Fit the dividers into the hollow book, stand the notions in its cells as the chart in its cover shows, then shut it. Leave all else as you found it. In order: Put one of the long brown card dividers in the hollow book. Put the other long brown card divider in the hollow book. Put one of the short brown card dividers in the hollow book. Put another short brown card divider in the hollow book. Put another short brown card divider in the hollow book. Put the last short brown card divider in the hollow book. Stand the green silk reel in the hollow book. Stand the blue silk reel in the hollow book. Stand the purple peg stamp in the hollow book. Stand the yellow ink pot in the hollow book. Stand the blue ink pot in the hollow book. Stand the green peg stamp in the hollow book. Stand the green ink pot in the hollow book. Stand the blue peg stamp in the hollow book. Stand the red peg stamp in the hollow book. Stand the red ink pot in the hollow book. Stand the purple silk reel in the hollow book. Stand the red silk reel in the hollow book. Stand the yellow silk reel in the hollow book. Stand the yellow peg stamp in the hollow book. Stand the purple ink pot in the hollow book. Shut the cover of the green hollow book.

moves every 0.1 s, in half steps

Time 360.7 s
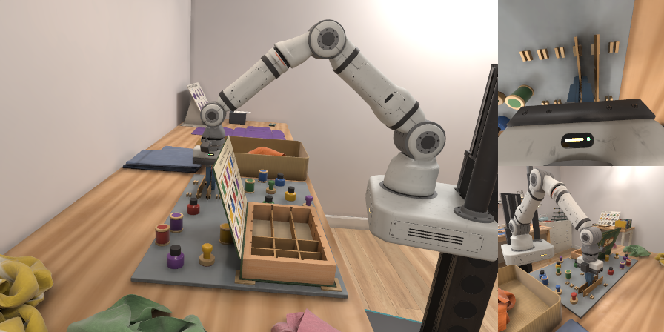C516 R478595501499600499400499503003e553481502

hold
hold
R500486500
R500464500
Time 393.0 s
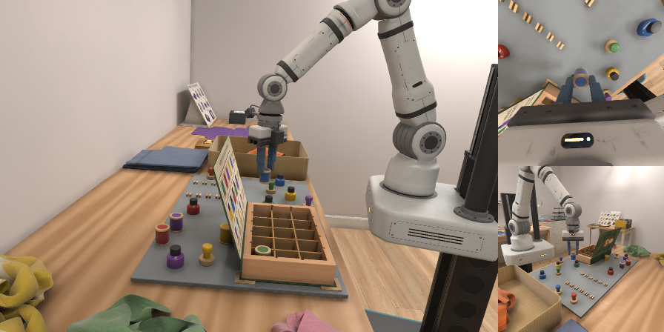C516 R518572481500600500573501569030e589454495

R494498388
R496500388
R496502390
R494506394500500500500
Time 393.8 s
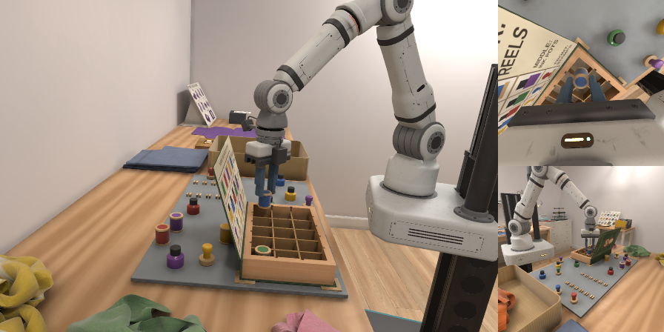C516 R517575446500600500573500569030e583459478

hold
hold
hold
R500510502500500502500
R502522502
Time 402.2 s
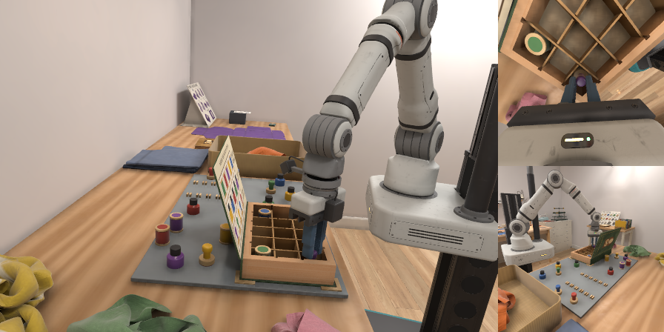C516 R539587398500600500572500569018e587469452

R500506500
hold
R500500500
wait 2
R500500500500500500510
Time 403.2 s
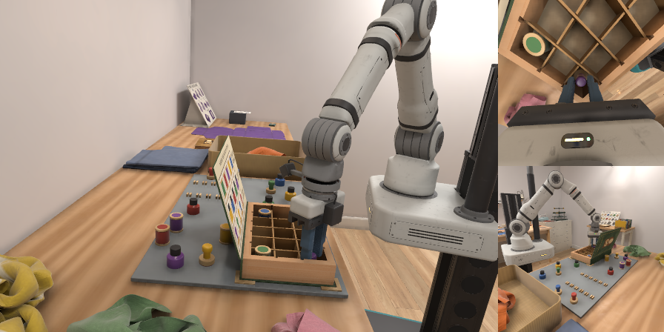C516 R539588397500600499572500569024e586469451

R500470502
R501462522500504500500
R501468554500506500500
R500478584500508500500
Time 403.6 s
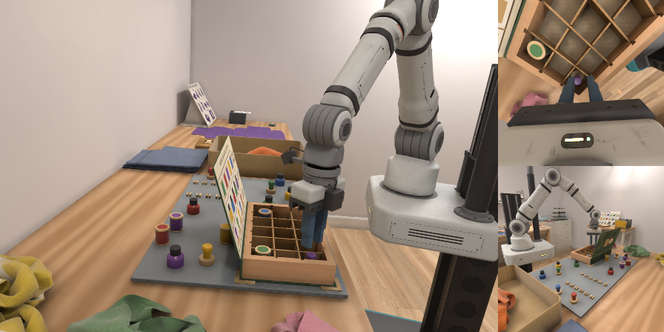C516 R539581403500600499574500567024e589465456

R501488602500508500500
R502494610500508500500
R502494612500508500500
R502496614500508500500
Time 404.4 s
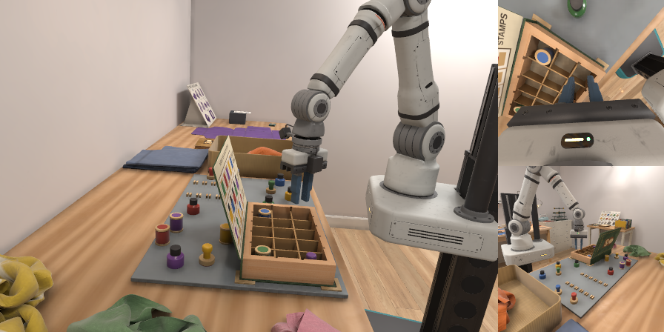C516 R539579450500600499582501558024e595453482

R502500612500506500500
R500500612502508500500
R500500614502508500500
R500502610502508500500
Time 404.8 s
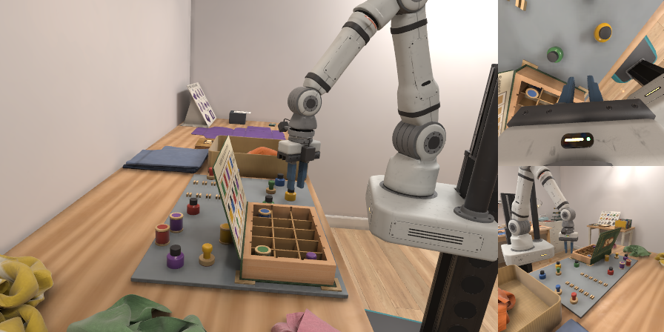C516 R539579475500600499585501553024e598450492

R500504606502508500500
R499508588502508500500
R499514560502506500500
R500514532502504500500
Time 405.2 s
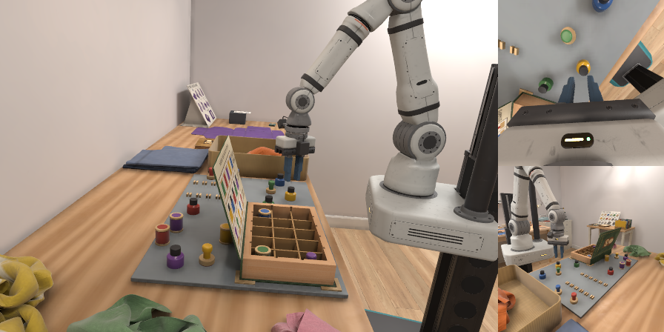C516 R539581493500600499587501548024e597450498

R499506512
hold
hold
R500500500
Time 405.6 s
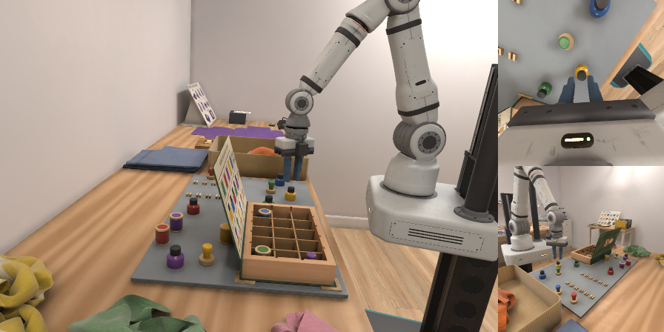C516 R538582495500600500588500548024e596450499

R502504500500500500510
R504512498
R504522498
R502528498
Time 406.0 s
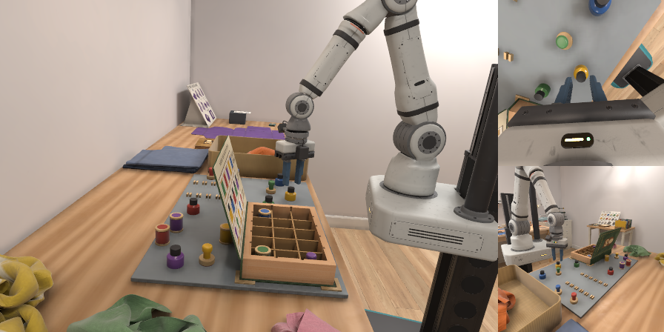C516 R539585495500600500588500548034e594451499

R500526500500500502500
R500520500
R502510500
R500504500
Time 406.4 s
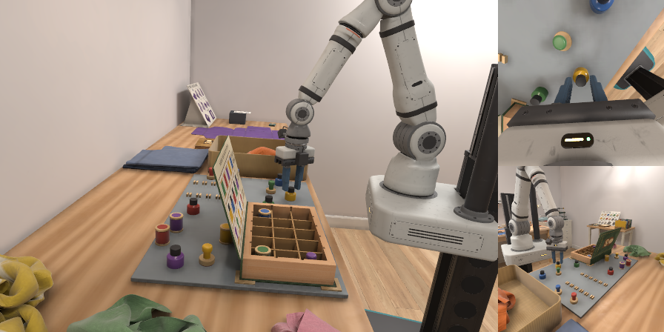C516 R539589495499600500588501548034e591452498

R500500500
hold
hold
R500500500500500500466
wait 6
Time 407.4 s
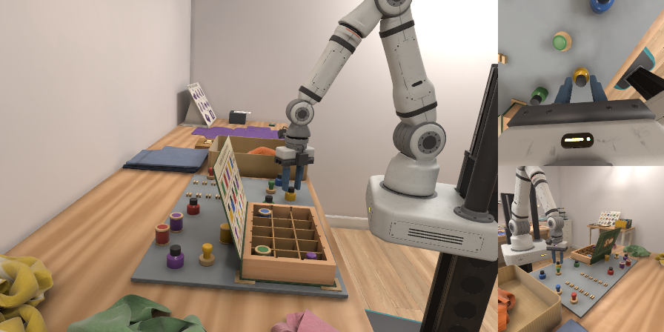C516 R539589495499600500588501548031e591452498

hold
hold
hold
R500486500
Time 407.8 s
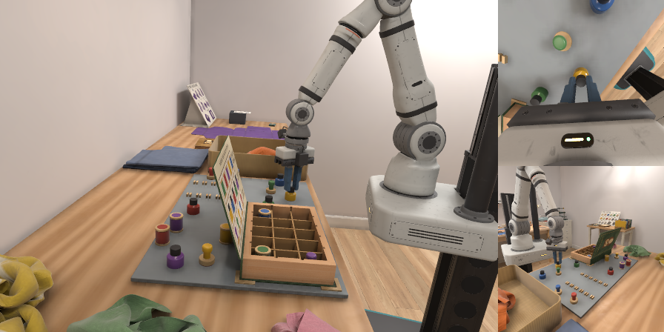C516 R539589495499600500588501548019e591452498

R500464500
R500448498
R500446494
R497454472
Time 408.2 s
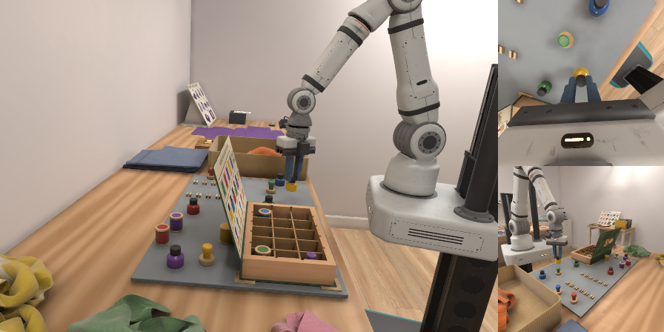C516 R539579494499600500588501548019e599449499

R493466438
R487478411
R485488397
R484492393
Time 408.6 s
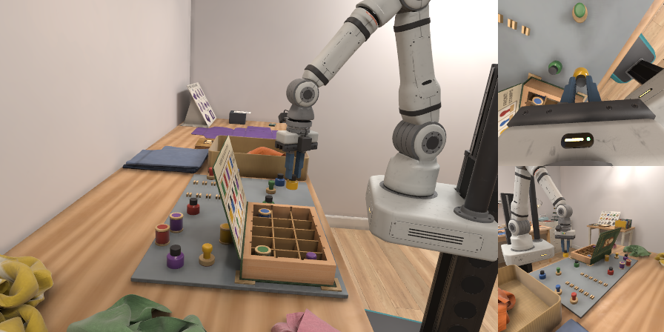C516 R537574477499600500588501548019e601449493

R486492389
R486494389
R484494389
R484496389
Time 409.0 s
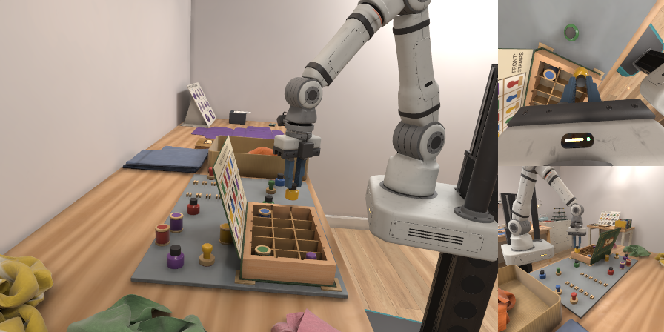C516 R534572453499600500588501548019e597451484

R484496389
R484498389
R484500389
R484502389
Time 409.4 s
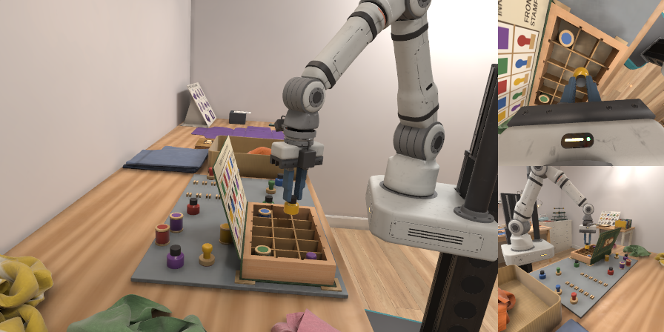C516 R531572429499600500588501548019e592456473

R484504389
R484506393500502500500
R487510397
R489514414
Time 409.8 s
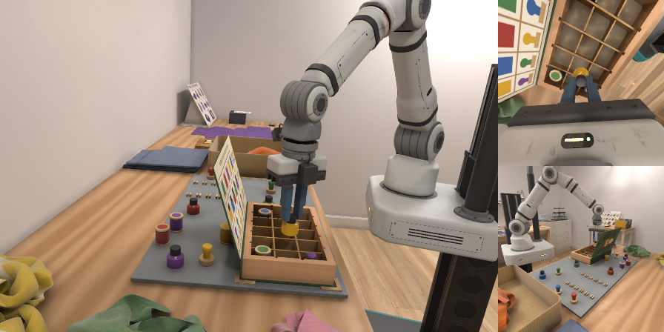C516 R528573406500600500588500547019e586465459

R493516442
R494512468
hold
R500500498
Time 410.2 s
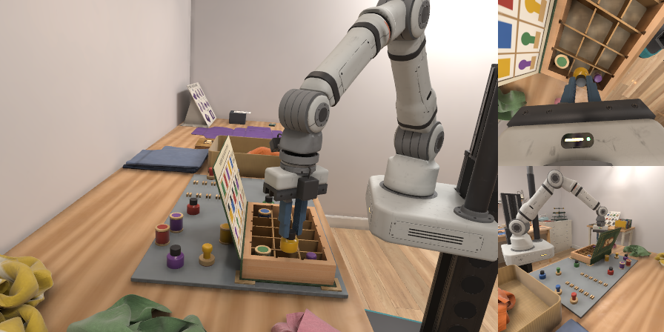C516 R527576397500600500588500547019e584469454

hold
hold
R500510500498498500500
R498522500
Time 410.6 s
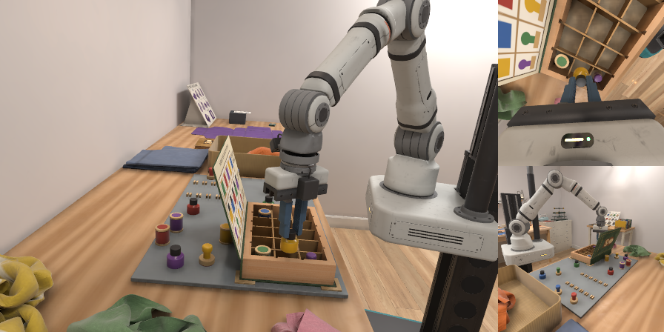C516 R527576397499600499588501548019e584469454

R498536500
R500542500
R502540502
R502532502
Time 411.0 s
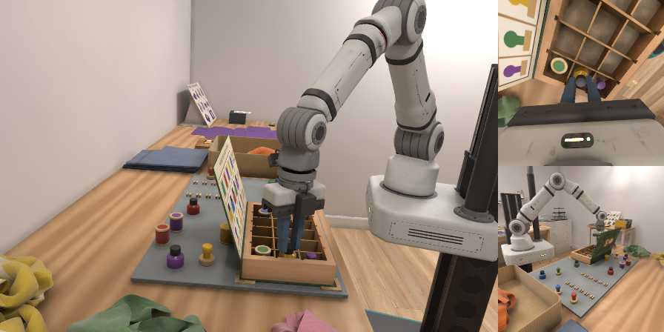C516 R527585397500600499588501548019e581472452

R500520500
R500510500
R500504500
hold
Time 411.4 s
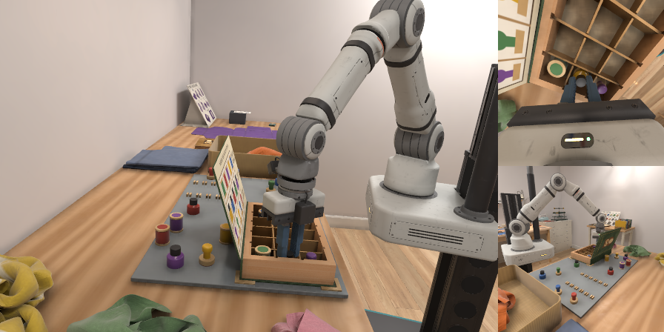C516 R527588397499600499588501548019e580473451

hold
R500500500500500500510
R500500500500500500505
hold
hold
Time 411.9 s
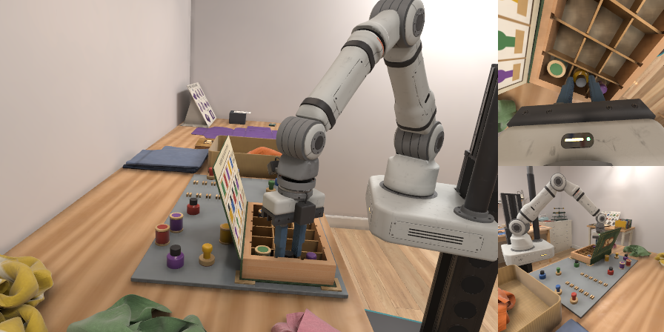C516 R527588397500600499588501548025e580474451

R500490500
R500472502
R501464520
R503468550
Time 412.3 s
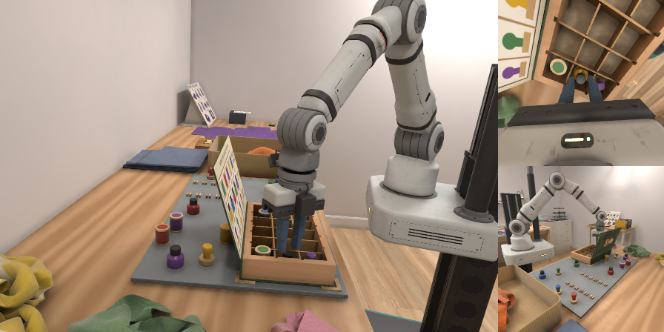C516 R527583399499600499588501548024e582471453

R504478578
R507486598
R508492608
R508494610
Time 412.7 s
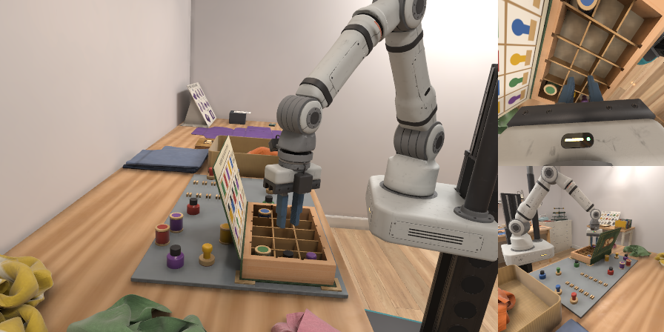C516 R528580418499600499588501548024e585463465

R508496610
R508496610
R508496608
R508498608
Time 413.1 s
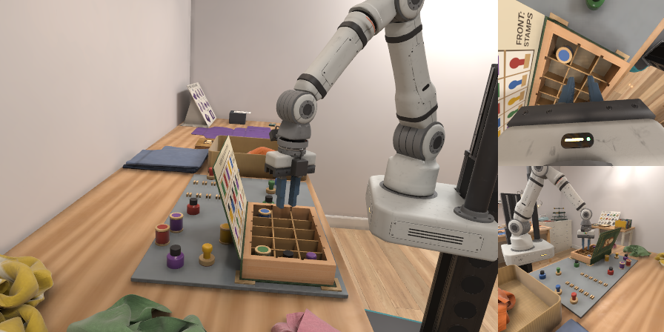C516 R529579442499600499588501548024e589457477

R508498608
R508498610
R506498608
R506500608
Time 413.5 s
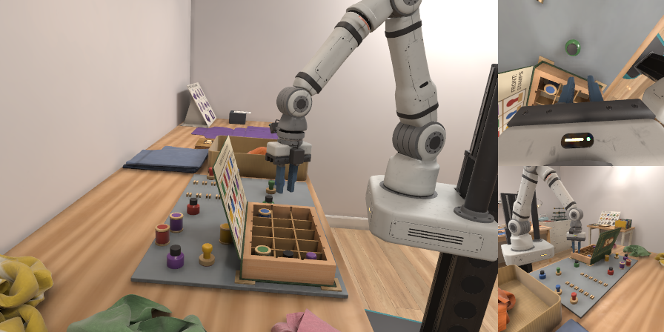C516 R531579465499600499588501548024e592453487

R508500608
R508500610
R506500610
R506500608
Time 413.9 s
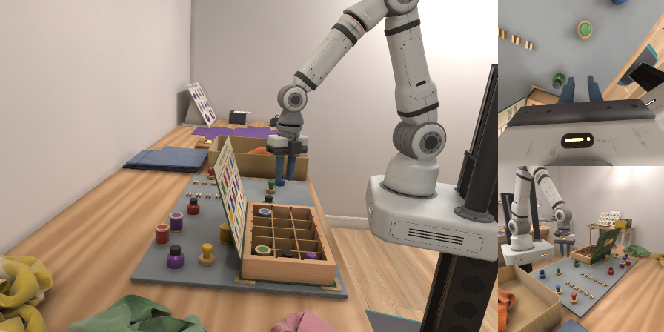C516 R532579489499600499588502548024e594451497

R506500608
R506500608
R506502606
R505506602
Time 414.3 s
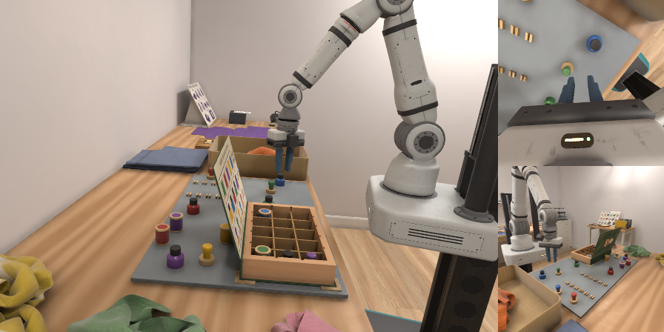C516 R533579512499600499588501548024e595451505

R502508584
R501512558
R500512530
R499508512
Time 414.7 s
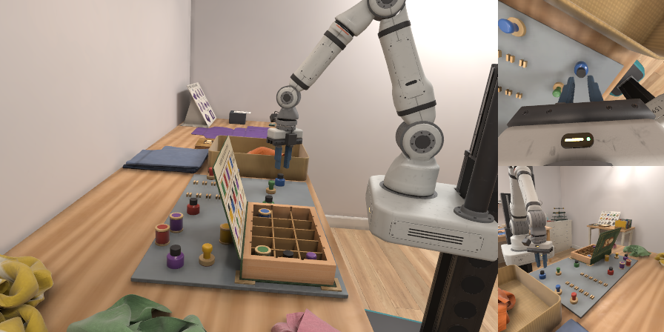C516 R534582526499600499588501548024e593452511

hold
hold
hold
R500506500500500500510
R500514502
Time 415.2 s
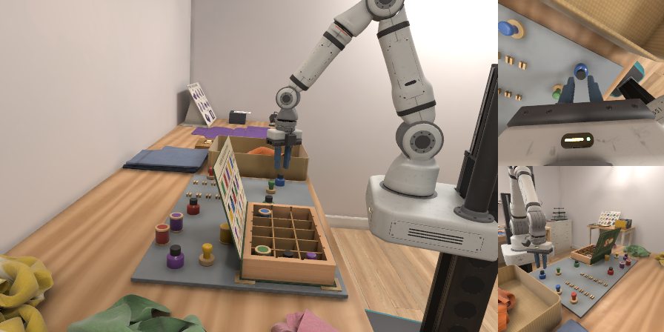C516 R534582526499600500588501548024e592452511

R500524502
R500530500
R500524500
R500514500
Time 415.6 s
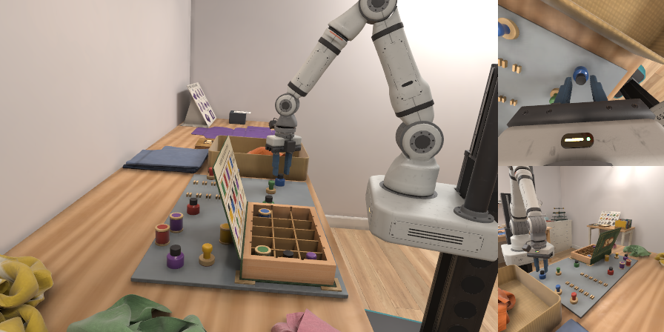C516 R533588526499600500588501548034e588454512

R500506500
hold
hold
hold
R500500500498500500466
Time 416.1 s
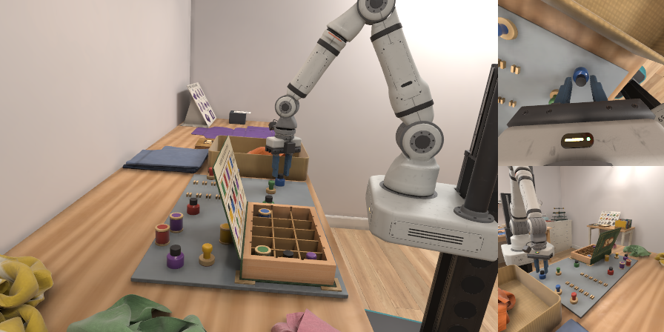C516 R533589526499600500588501548034e587455513

hold
hold
hold
hold
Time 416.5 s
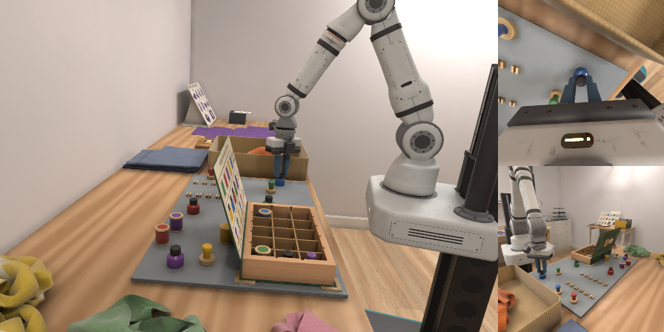C516 R533589526499600499588501548019e587455513

hold
R500488500
R500466500
R502450498
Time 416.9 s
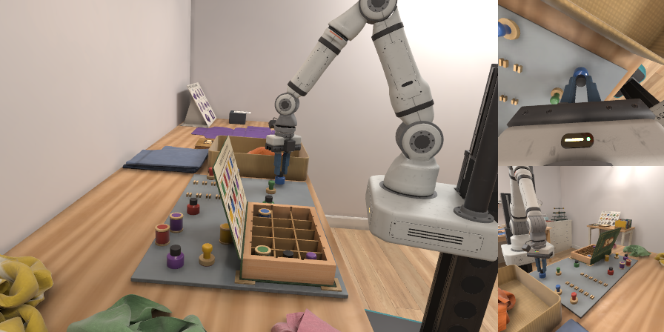C516 R533586526499600499588501548019e590454512

R502446496
R499454476
R495466446
R494478418502500498500
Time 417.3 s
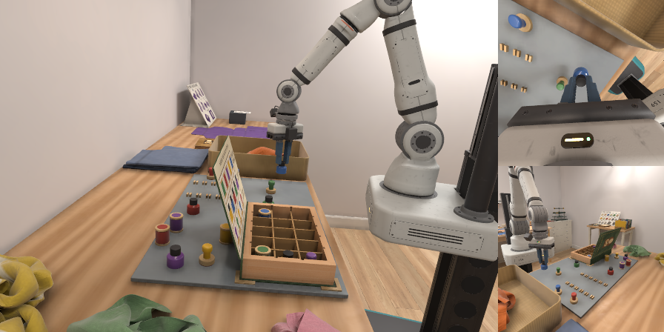C516 R533576521499600499588501548019e597450508

R495486402
R492492394
R494494392
R494496392
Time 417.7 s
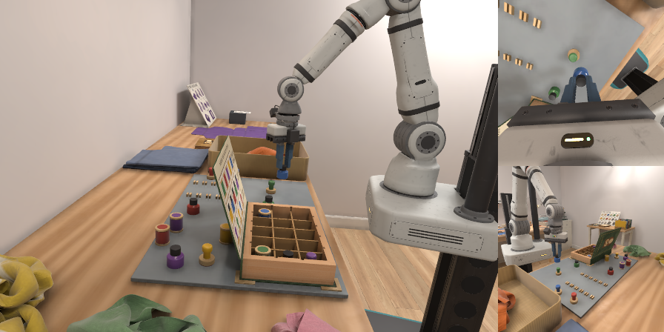C516 R532574499500600500588500548019e598449500

R492496392
R492496392
R492496392
R492496392
